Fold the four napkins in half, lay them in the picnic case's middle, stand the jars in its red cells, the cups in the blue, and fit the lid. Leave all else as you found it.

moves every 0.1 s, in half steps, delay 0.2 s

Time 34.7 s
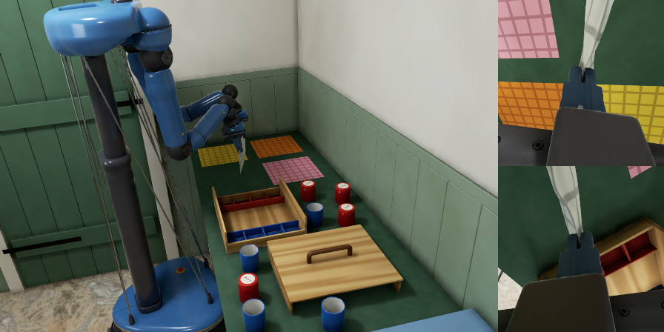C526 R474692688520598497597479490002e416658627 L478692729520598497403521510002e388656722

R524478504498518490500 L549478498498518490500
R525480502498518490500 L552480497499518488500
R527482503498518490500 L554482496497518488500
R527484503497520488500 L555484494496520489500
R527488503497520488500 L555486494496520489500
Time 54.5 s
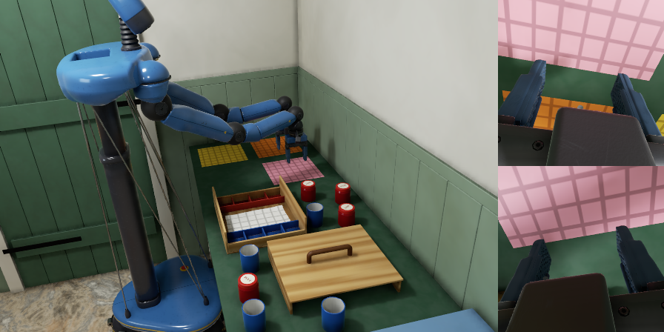C526 R538718702500600500598500520071e470663660 L529718743500600500402500480070e450665733

R498512499e500520500 L498512499e500520500
hold
hold
hold
hold
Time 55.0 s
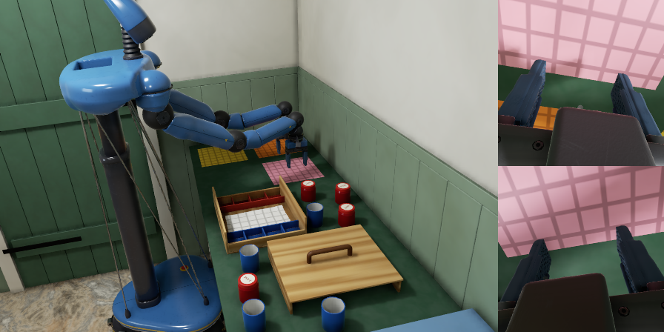C526 R538723702500600500598500520071e470668660 L529723743500600500402500480070e450670733

R501528498 L501528498
R501556498 L501556498
R499566496 L501566498
R501558498 L501558498
R499536498 L499536498500500500500
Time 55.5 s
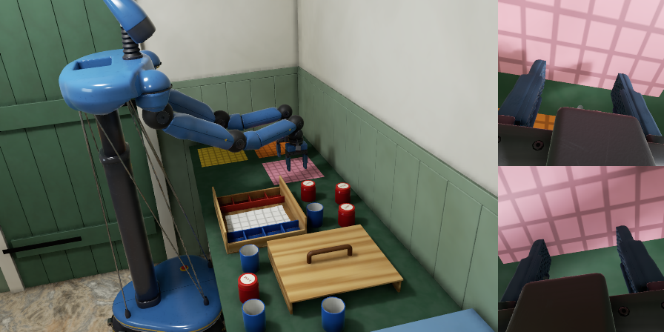C526 R538731701500600500598500520071e470667660 L529731743500600500402500480070e450669733

hold
hold
hold
R500500500 L500500500
R500502500 L500502500
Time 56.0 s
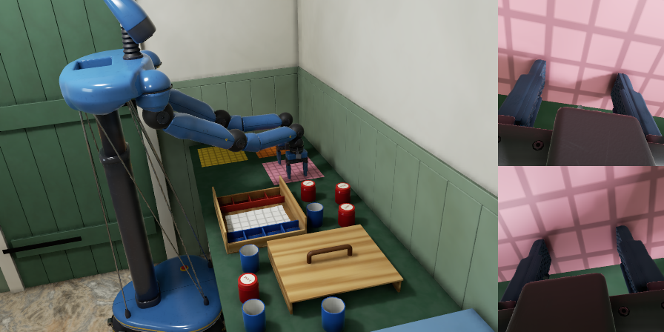C526 R538737701500600500598500520071e470667660 L529737743500600500402500480070e450669733

R500504500 L500504500
L500506500
R500502500 L500506500
L500508500
R500504500
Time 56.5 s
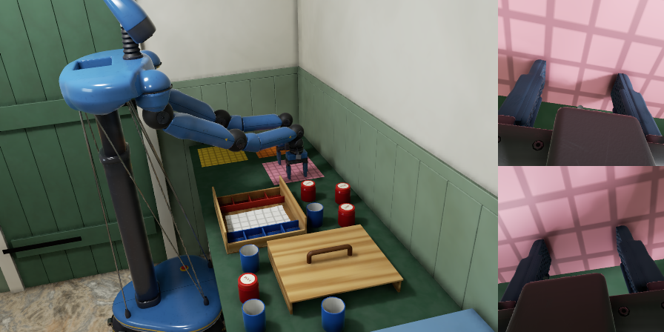C526 R538737701500600500598500520071e470667660 L529738743500600500402500480070e451668733

R502508501 L500506500
R500510500
L500508500
R500508500500500500490 L500508500500500500490
hold
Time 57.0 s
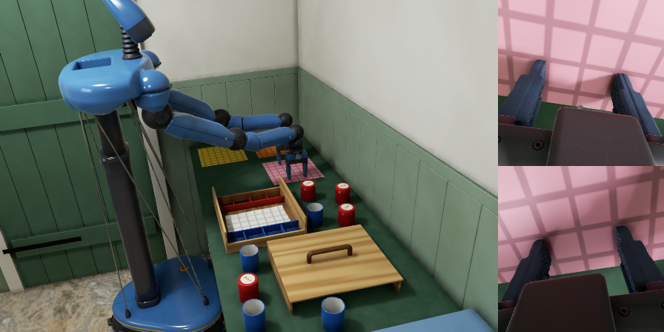C526 R538738701500600500598500520071e470666660 L529738743500600500402500480070e451668733

hold
hold
R502506501500500500497
hold
R502506501500500500490 L502508501500500500490
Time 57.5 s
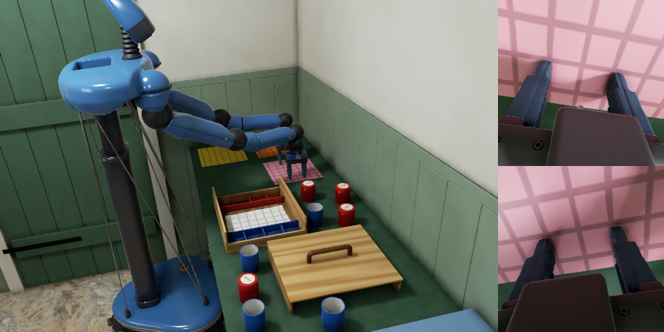C526 R537738701500600500598500520059e470666660 L529738743500600500402500480061e451668733

R502508501
L500508500500500500497
hold
R500508500500500500490 L502508501500500500490
hold
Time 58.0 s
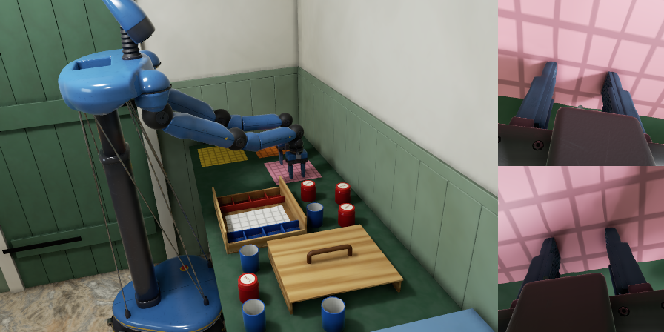C526 R538738701500600500598500520050e471666660 L529738743500600500402500480049e451668733

hold
hold
R502508501500500500490 L500506500500500500490
hold
L502508501
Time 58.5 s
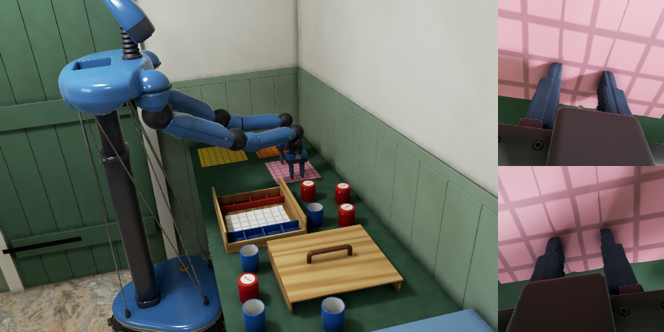C526 R538738701500600500598500520031e470666660 L529738743500600500402500480030e451668733

hold
R502508501500500500490 L502508501500500500490
hold
R502508499500500500497 L502508501500500500497
hold
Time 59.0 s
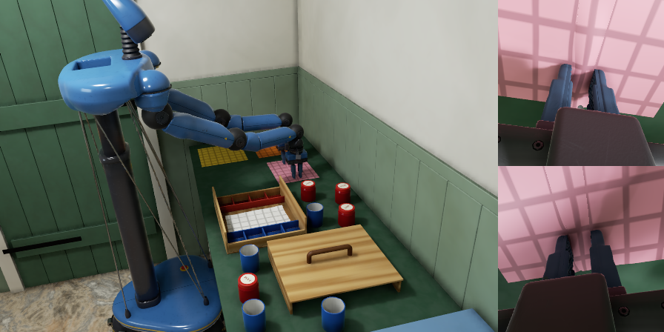C526 R538738701500600500598500520022e470666660 L529738743500600500402500480021e451668733

R501508498500500500490 L500508500500500500491
R500508500500500500490 L500506500500500500491
R502508501500500500495 L502508501500500500495
R502508501500500500495 L502508501500500500495
hold
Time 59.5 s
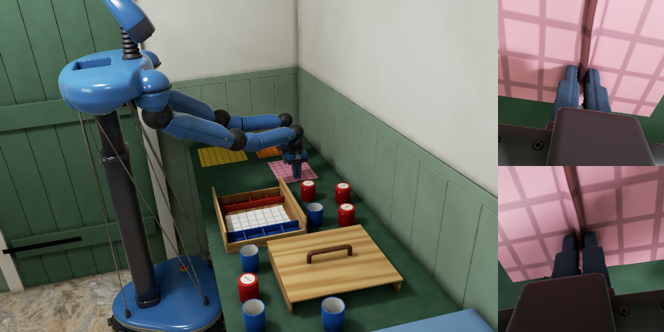C526 R538738701500600500598500520002e470666660 L529738743500600500402500480002e451668733

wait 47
R501506498 L500504500
R501500498e500490500 L500496500e500490500
R501486498e502476501 L502484501e502474501
R500470500e502466501 L502470501e502464501
R498458499e501460502 L498460499e502460501
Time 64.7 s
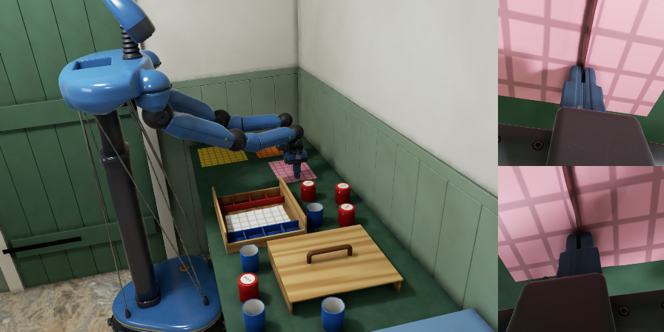C526 R538737701500600500598500520002e470664660 L529737743500600500402500480002e451666733

R498450499e500456500 L496448499500500500500e500456500
R498444499e498458499 L498442499e498458499
R500448500e500458500 L500448500e500458500
R500456500e500458500 L500456500e500458500
R500458500e500456500 L500460500e500458500
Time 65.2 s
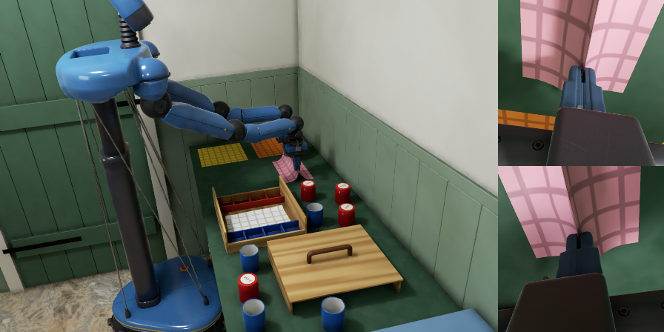C526 R538724701500600500598500520002e470653660 L529724743500600500402500480002e450654733

R500458500e500456500 L500458500e500458500
R498456499e500458500 L498456499e500458500
R498456499e500456500 L498456499e500458500
R498458499e502454501 L498458499e500456500
R500456500e502456501 L500456500e500456500
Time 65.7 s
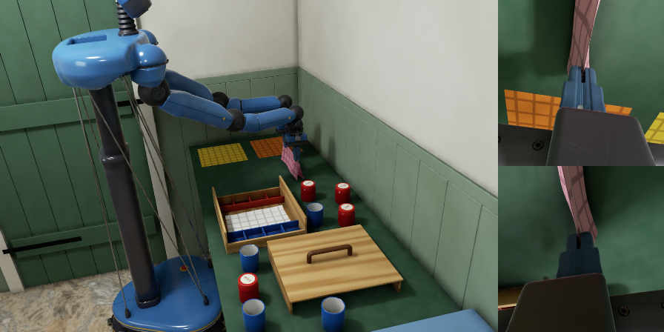C526 R538712701500600500598500520002e470641660 L529712743500600500402500480002e450643733

R500456500e500458500 L500456500e500458500
R500458500e500456500 L500458500e500458500
R498458499e500456500 L498458499e500456500
R498454499e500456500 L500456500e500456500
R498456499e502456501 L500456500e502456501
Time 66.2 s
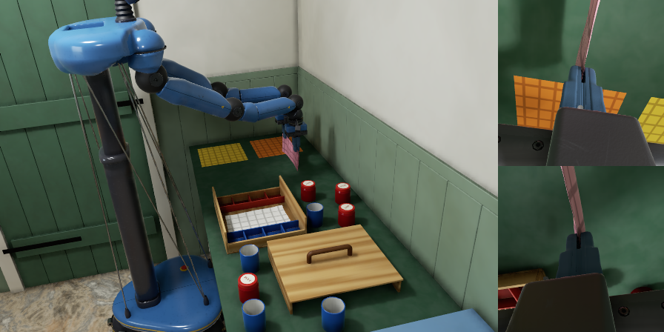C526 R538702701500600500598500520002e470631660 L529701743500600500402500480002e450633733

R500458500e502456501 L500456500e500458500
R500460500e502456501 L500460500e500458500
R500468500e502454501 L500468500e502456501
R500480500e503464503 L498480499e502464501
R498490499 L498490499
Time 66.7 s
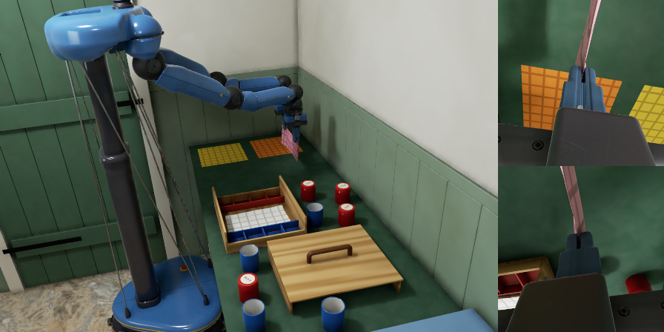C526 R538689701500600500598500520002e470617660 L529689743500600500402500480002e451618733

hold
hold
hold
hold
hold
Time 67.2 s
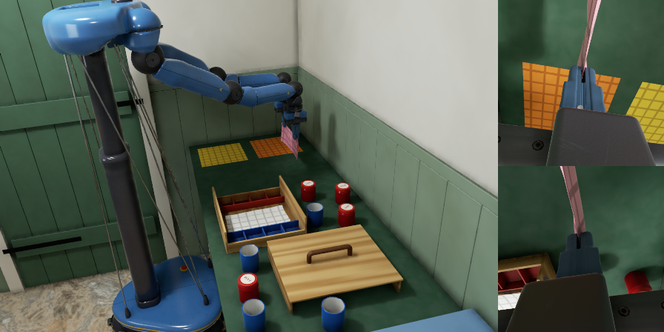C526 R538687701500600500598500520002e470615660 L529687743500600500402500480002e451617733

hold
hold
hold
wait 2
R495498496498502499500 L499498498501502498500
R488498492499506498500 L496498493499506498500
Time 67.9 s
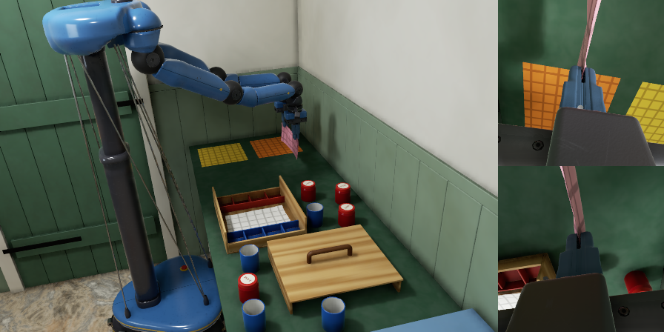C526 R538687701500600500598500520002e470615660 L529687743500600500402500480002e451617733

R480498490499510496500 L493498488499510496500
R474496489498512493500 L492496483498514493500
R467496484496516491500 L491496479498516491500
R462496481497520489500 L491496474499518489500
R455496477497524487500 L488496470497524489500
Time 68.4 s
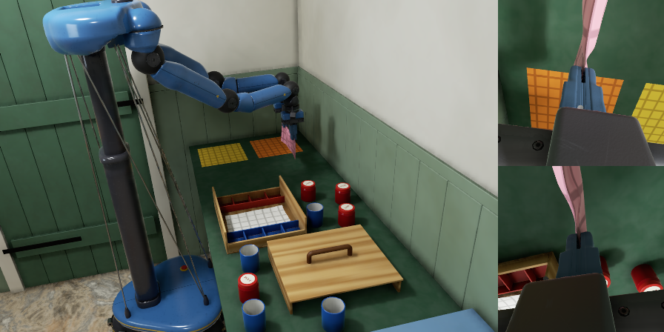C526 R534687699503600499599497513002e464624658 L528687740504600499401503487002e447622732

R449496475497526487500 L486494467496526486500
R449496475497526487500 L487494465496526484500
R449494473496526486500 L487496465498528485500
R447494473496528486500 L487496465497528487500
R447496475496528486500 L487494465496528486500
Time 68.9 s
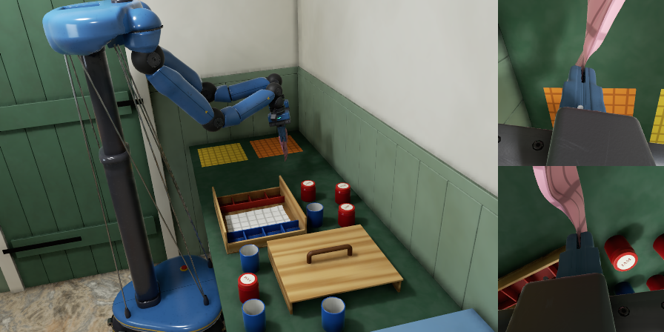C526 R520685692516598494598483489002e445643650 L525685731516598494402517511002e435635728

R449496473496528486500 L487494465496528486500
R447494473497526487500 L485496465496526486500
R447494473497526487500 L486496463496526486500
R447494473496528486500 L487494465497526487500
R453494476495524488500 L488494470497524487500
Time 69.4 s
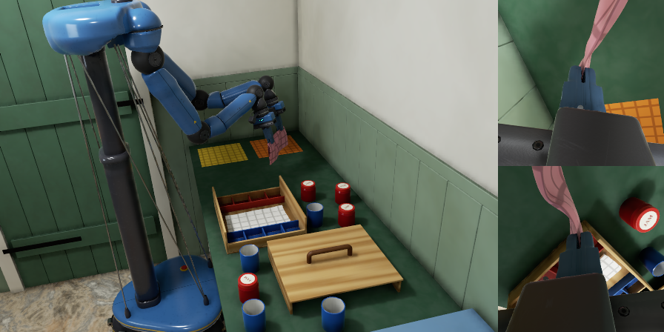C526 R506684685527595485589470465002e430651643 L521684721526595485411530535002e426642726

R458496480496520491500 L489496472497522489500
R468498483498518491500 L490498476496518491500
R473498486498516493500 L493496481498514493500
R480498490497512495500 L494498486500510494500
R486498492499506496500 L497498489499508496500
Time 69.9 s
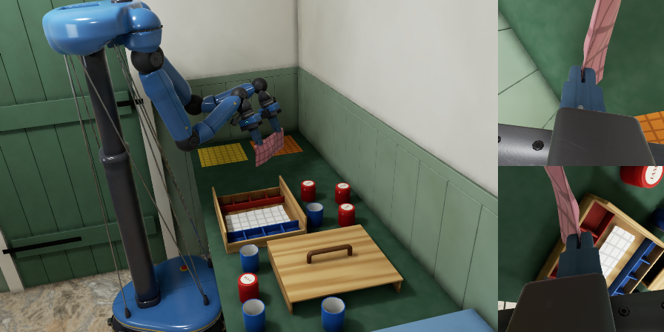C526 R494683679533592477576460449002e422655639 L518683714532592476424540551002e421646725

hold
R498500499500502500500
R500500500
hold
hold
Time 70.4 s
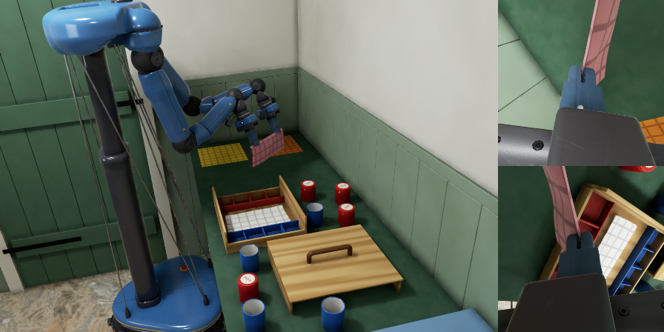C526 R492683678534591474572458445002e420655638 L517683712533591475428542555002e420646725

hold
hold
L498498501
hold
hold
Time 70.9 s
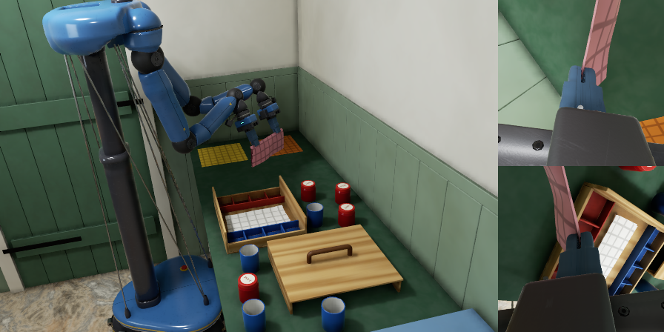C526 R492683678534591474572458445002e420655638 L517683712533591475428542555002e420646725

hold
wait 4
B500500495
B500499485
B500498473
B501498462
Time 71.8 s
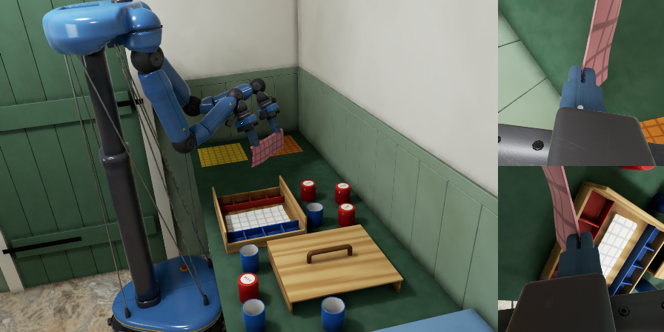C526 R492683675533591473571458444002e420655637 L518683709533591474429542556002e421647724

B501498452
B501497443
B500496435
B501496430
B501497426
